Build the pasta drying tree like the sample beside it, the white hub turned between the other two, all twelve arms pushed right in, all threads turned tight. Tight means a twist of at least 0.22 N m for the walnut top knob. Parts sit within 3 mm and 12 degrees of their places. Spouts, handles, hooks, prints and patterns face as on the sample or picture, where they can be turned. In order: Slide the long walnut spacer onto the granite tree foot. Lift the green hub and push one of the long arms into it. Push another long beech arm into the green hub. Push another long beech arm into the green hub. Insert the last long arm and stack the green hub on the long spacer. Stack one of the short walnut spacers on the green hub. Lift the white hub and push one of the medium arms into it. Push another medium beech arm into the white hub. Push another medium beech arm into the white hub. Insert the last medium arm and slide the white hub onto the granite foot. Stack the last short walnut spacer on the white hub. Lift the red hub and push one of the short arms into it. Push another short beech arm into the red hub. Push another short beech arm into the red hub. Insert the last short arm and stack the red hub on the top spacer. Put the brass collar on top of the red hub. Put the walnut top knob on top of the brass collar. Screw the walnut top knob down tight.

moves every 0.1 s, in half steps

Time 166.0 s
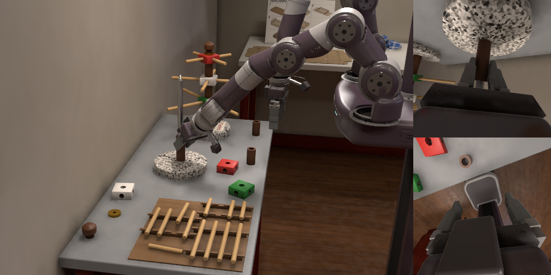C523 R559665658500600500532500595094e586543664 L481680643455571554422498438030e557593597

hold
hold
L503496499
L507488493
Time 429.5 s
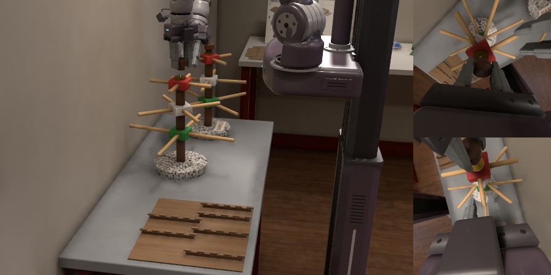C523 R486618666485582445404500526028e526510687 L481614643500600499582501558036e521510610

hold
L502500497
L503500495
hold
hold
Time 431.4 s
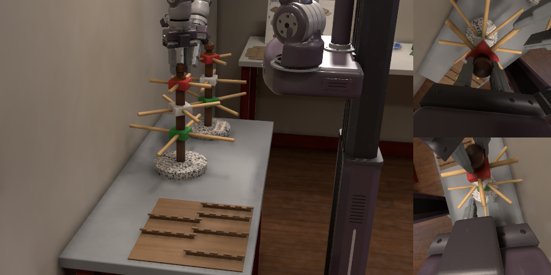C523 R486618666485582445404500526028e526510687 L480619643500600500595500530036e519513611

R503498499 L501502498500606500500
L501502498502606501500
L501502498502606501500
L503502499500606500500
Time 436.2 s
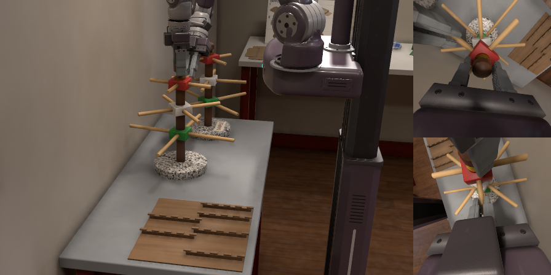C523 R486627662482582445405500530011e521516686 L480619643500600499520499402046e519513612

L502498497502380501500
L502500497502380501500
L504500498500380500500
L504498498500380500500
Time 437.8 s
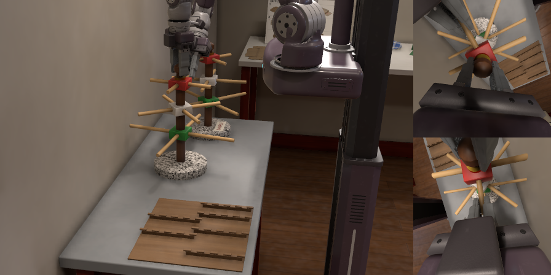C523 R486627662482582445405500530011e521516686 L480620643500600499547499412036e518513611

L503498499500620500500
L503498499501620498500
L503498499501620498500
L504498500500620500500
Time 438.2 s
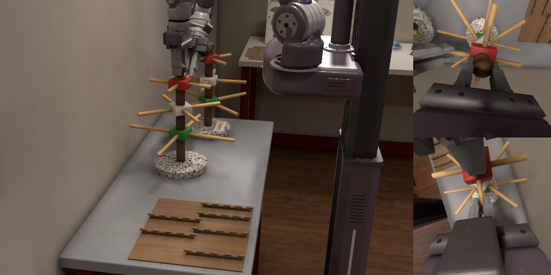C523 R486627662482582445405500530011e521516686 L480620643500600499460499408036e518513612

L506498499502620501500
L504498498501620498500
L504498498500620500500
L504498498500620500500
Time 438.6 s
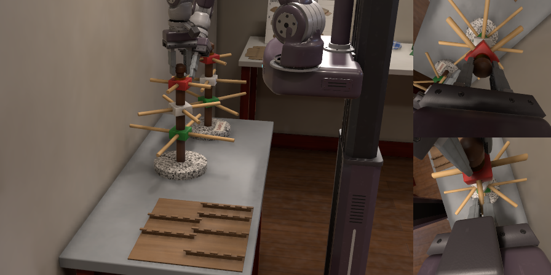C523 R486627662482582445405500530011e521516686 L480620643500600499403499474036e519513612

L504498498500620500500
L505498496500620500500
L505498496500618500500
L503498495500618500500
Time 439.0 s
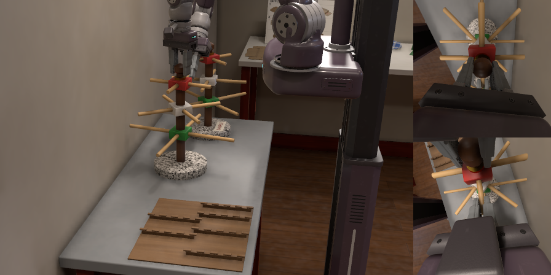C523 R486627662482582445405500530011e521516686 L481620643500600500419500559036e519513612

L503498495500620500500
L502498497500620500500
L502498497500620500500
L500498496500620500500
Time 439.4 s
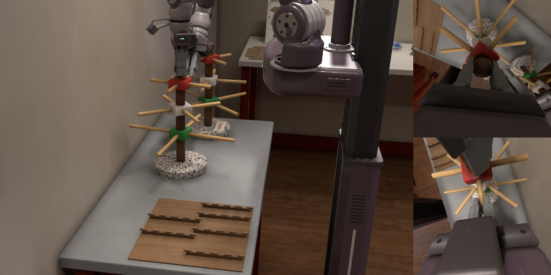C523 R486627662482582445405500530011e521516686 L481620643500600500495500600036e519513611

L500498496500612500500
L502498497500570500500
L501498498500526500500
hold
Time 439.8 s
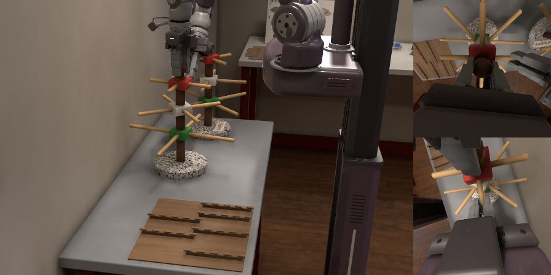C523 R486627662482582445405500530011e521516686 L481620643500600500547500588036e519513611

hold
L501498498499450502510
L501498498499400502500
L503498499500380500500
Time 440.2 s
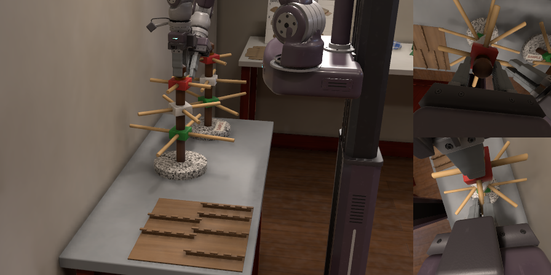C523 R486627662482582445405500530011e521516686 L481620643500600499513501599046e519513611

L503500499500380500500
L503500499500380500500
L503498499500380500500
L500498500500380500500
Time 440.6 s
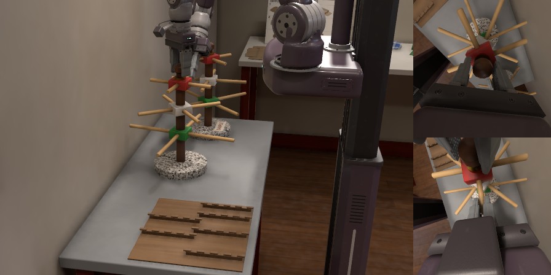C523 R486627662482582445405500530011e521516686 L481620643500600500431500572046e519513612

L500498500500382500500
L501498498500380500500
L501498498500380500500
L501498498500380500500
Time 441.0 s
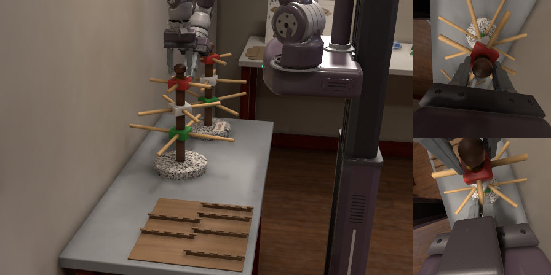C523 R486627662482582445405500530011e521516686 L480620643500600500400500491046e519513612

L501498498500380500500
L501500498500380500500
L500500496500382500500
L500498496500382500500
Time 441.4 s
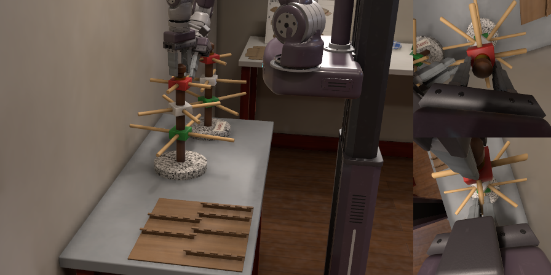C523 R486627662482582445405500530011e521516686 L480620643500600500445500417046e519513612

L502498497500380500500
L502498497500380500500
L502498497500380500500
L502498497500380500500
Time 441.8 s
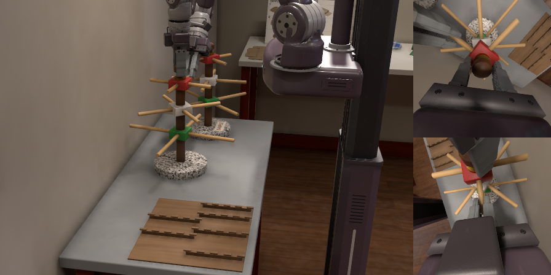C523 R486627662482582445405500530011e521516686 L480620643500600499531499405046e518513611

L504498498500380500500
L504498498500382500500
L504498498500382500500
L504498498500380500500
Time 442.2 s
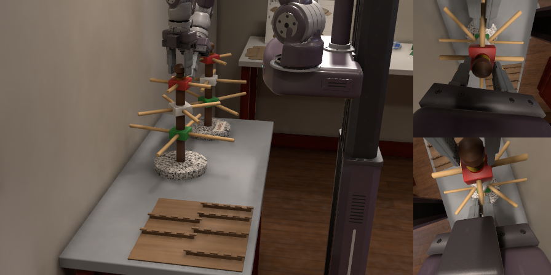C523 R486627662482582445405500530011e521516686 L480620643500600499593499464046e518513611

L504500498499380502500
L503500499499380502500
L503498499502396501485
L501498498502480501500
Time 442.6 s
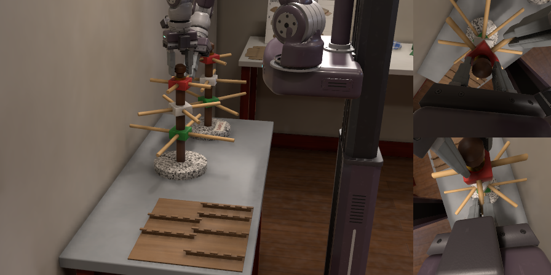C523 R486627662483582445405500530011e521516686 L481620643500600500588500547037e519513611

L501498498500570500500
L501498498500612500500
L501498498500620500492
L501498498500620500500
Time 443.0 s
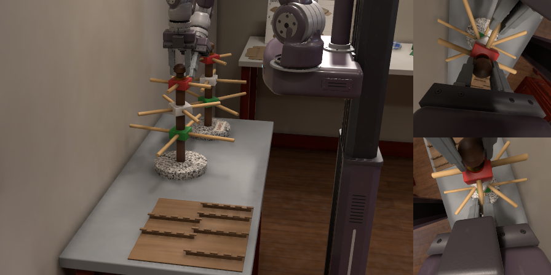C523 R486627662483582445405500530011e521516686 L480620643500600500598500481036e519513611

L501498498500620500500
L501498498500620500500
L501498498500620500500
L503498499500620500500
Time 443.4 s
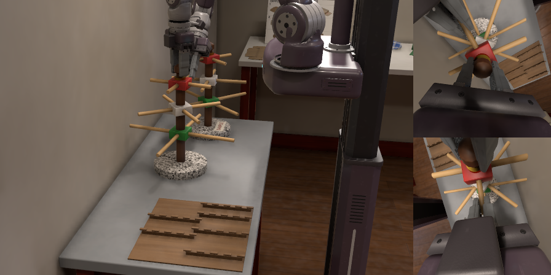C523 R486627662483582445405500530011e521516686 L480620643500600499547500412036e518513611

L503498499500620500500
L503498499500620500500
L503498499500620500500
L503498499500620500500
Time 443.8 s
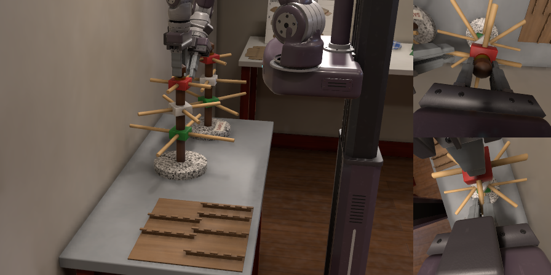C523 R486627662483582445405500530011e521516686 L480620643500600499460499408036e519514612

L503498499500620500500
L503498499500618500500
L504498498500618500500
L504498498500620500500
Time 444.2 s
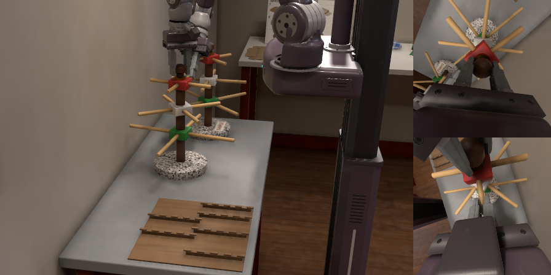C523 R486627662483582445405500530011e521516686 L480620643500600500404499473036e519514612

L504498498500620500500
L504498498500620500500
L504498498500620500500
L504498498500620500500
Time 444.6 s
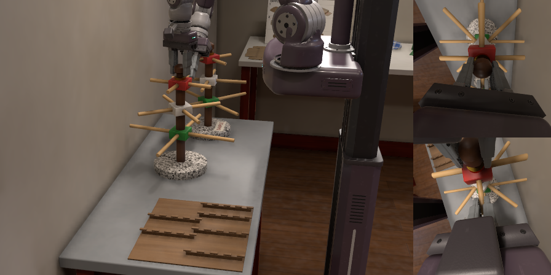C523 R486627662483582445405500530011e521516686 L481620643500600500419500559036e519513612

L504498498500620500500
L502498497500620500500
L502498497500620500500
L502498497500620500500
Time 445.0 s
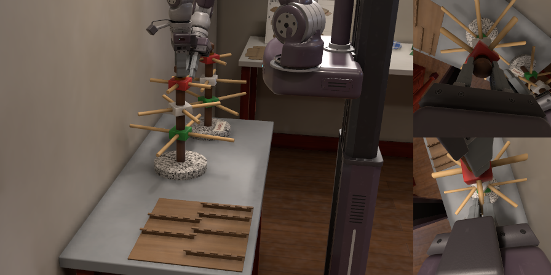C523 R486627662483582445405500530011e521516686 L481620643500600500495500600036e519513612

L502498497500602500510
L502498497500520500500
L503498499500432500500
L503498499500388500500
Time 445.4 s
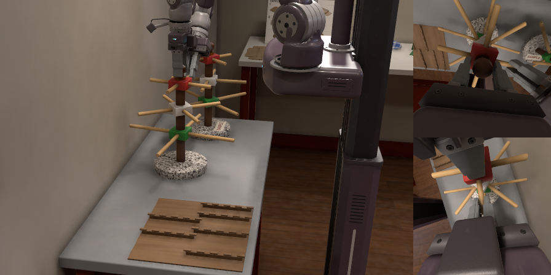C523 R486627662483582445405500530011e521516686 L481620643500600500513500599046e519513611

L503498499500380500500
L500498500500380500500
L500498500500380500500
L501498498500380500500
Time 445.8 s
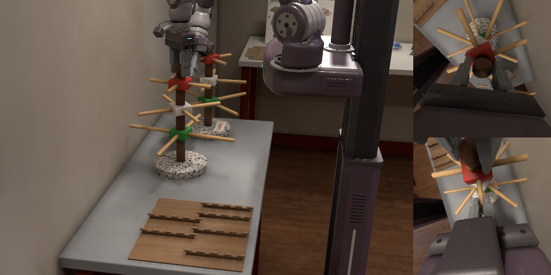C523 R486627662483582445405500530011e521516686 L481620643500600500431500572046e519513612

L501500498500380500500
L501500498500380500500
L501498498500380500500
L501498498500382500500
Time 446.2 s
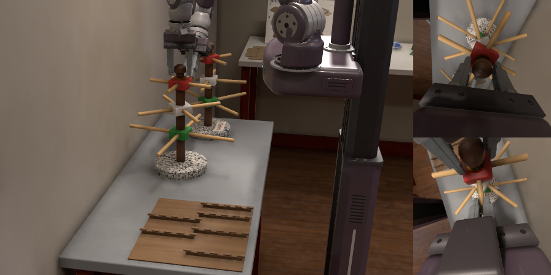C523 R486627662483582445405500530011e521516686 L480620643500600500400500491046e519513612

L501498498500382500500
L501498498500380500500
L501498498500380500500
L501498498500380500500
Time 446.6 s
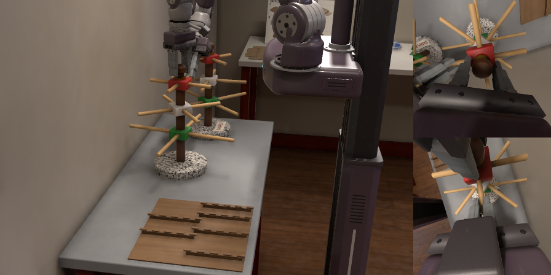C523 R486627662483582445405500530011e521516686 L480620643500600499445499417046e519514612

L502498497500380500500
L502498497500380500500
L502500497500380500500
L502500497502380501500
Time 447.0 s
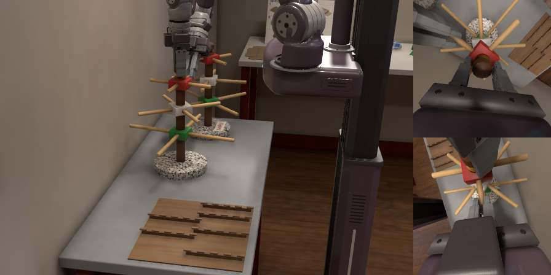C523 R486627662483582445405500530011e521516686 L480620643500600499531499405046e518514612

L502498497502382501500
L502498497500382500500
L504498498500380500500
L504498498500380500500
